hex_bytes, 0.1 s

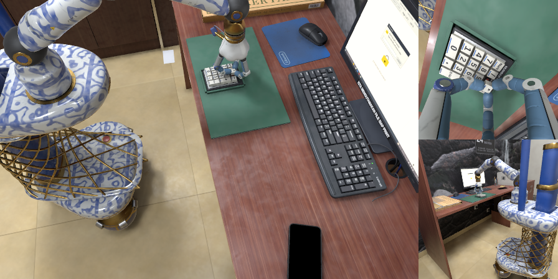R 41 878 793, 0 100 0, 98 0 21, 16, tips 0 -16 132, 14 8 133, -14 8 133. Base. Camera 1672, -4 85 52, 100 4 0

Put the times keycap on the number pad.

8087F1804800800800FE7800800800800800800800800800800800800
